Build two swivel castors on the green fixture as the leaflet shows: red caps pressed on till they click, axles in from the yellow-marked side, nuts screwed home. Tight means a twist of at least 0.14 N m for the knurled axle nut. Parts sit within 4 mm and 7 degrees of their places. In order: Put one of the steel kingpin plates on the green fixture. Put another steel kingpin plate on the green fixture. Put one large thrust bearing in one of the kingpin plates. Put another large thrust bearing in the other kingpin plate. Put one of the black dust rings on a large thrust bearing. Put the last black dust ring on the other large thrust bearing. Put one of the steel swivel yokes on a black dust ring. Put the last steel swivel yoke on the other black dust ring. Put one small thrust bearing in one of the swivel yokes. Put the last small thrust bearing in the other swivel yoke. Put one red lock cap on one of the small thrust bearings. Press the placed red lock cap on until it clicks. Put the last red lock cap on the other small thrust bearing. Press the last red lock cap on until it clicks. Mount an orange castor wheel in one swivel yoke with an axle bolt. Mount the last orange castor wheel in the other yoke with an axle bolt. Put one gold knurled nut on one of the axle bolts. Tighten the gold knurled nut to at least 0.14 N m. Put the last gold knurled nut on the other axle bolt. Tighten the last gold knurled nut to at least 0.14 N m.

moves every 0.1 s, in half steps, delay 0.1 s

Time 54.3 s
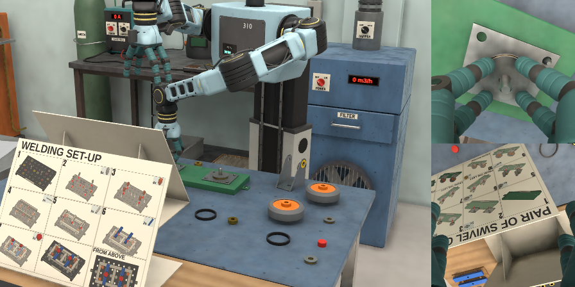C519 R454575616500600500571500430112t519434631i519566631m481566631r481434631e465541689 L462659677500600500400500508018t520518631i519484632m481482631r481521631e516576632

hold
hold
L500502502t499488496i500521490m500518493r500481493
Lt499495498i500509495m500508496r500490496
Lt499504500i500496498m500497499r500500499
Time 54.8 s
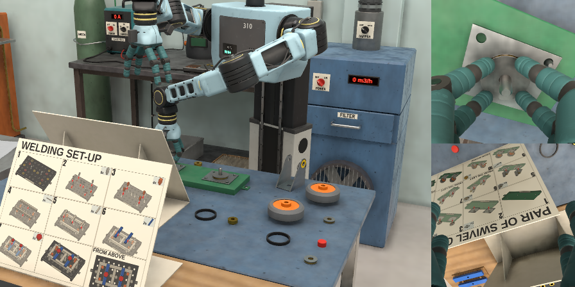C519 R454575616500600500571500430112t519434631i519566631m481566631r481434631e465541689 L462659677500600499400500508017t520518631i519485632m481482631r481521631e516576632

Lt499507500i500491499m500493500r500504500
L502500500502500500500t499508500i500490499m500493500r500505500
L502500500t499506500i500489500r500506500
Lt499502500i500496500r500505500
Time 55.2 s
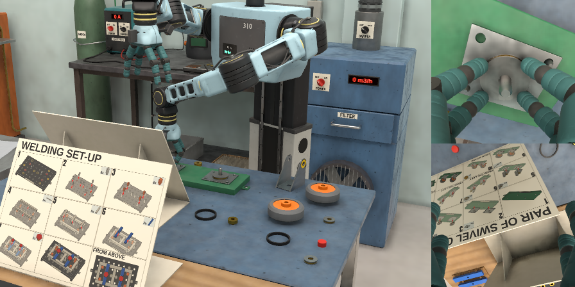C519 R454575616500600500571500430112t519434631i519566631m481566631r481434631e465542689 L462660677500600500400500508032t519525631i519477631m481476631r481523631e516576632

Lt499500500m500499500r500502500
Li500501500r500499500
Lt500499500
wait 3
L502498502
L502492502
L502482500
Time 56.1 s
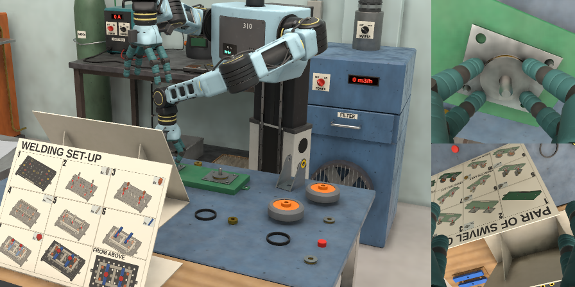C519 R454575616500600500571500430112t519434631i519566631m481566631r481434631e465541689 L462660677500600500400500508034t519525631i519474631m481475631r481525631e517576632

L505470491500496500500
L509456473500492500500
L520448447502484502500t500505500i500496500m500496500r500505500
L534446419506476501500
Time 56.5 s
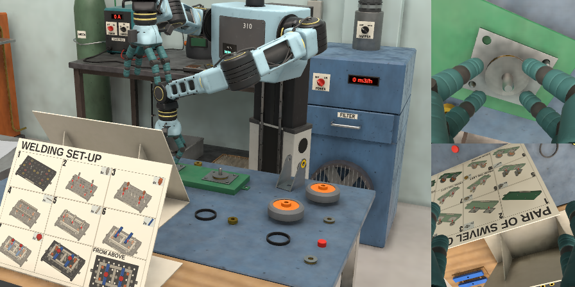C519 R454575616500600500571500430112t519434631i519566631m481566631r481434631e465542689 L463654675500600500400500505034t519525631i519474631m481475631r481525631e518574630

L551456393508468501500
L567470373508462499500e601468407
L579486363506460499500
L587498360506460497500
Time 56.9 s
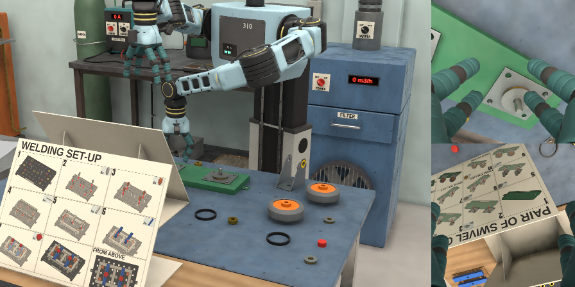C519 R454575616500600500571500430112t519434631i519566631m481566631r481434631e464542689 L471648657498600504401498487043t519530631i519471631m481471631r481529631e530569616

L591504359504462498500
L593508359502464498500
L587512358499466496500
L577516357495466495500
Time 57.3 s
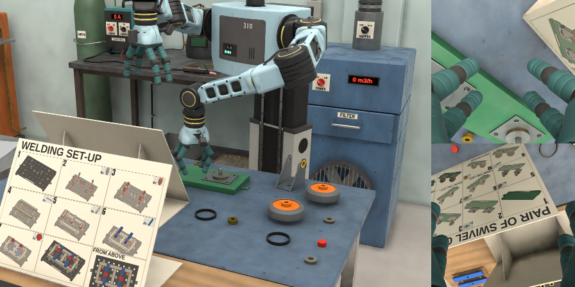C519 R455575616500600500571500430112t519434631i519566631m481566631r481434631e464542689 L486648633497600506406499466043t519530631i519471631m481471631r481530631e551566604

L557520362493466495500
L536524368491468495500
L514524389491472495500e508500499
L499520413492480497500
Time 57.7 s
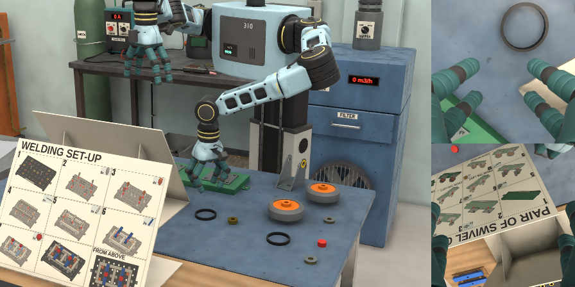C519 R455575616500600500571500430112t519434631i519566631m481566631r481434631e464542689 L495652610498600503414500449043t519530631i519471631m481471631r481530631e565566601

L491512445494486497500
hold
hold
L500500500
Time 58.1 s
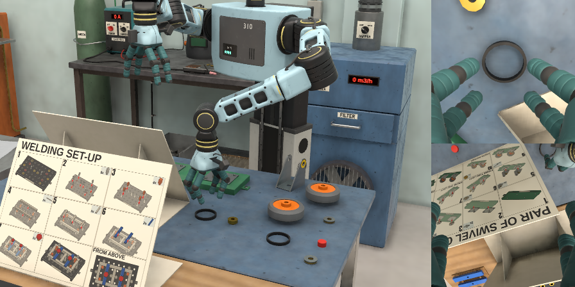C519 R454575616500600500571500430112t519434631i519566631m481566631r481434631e465542689 L494654601500600501419501442043t519530631i519471631m481471631r481530631e564566602

hold
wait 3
L499496504
hold
hold
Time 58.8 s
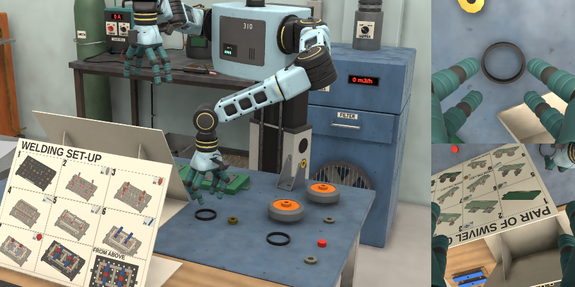C519 R455575616500600501571500430112t519434631i519566631m481566631r481434631e465542689 L494654600500600500419500442043t519530631i519471631m481471631r481530631e563566602

L499498504
hold
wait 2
L501508504
L499520504
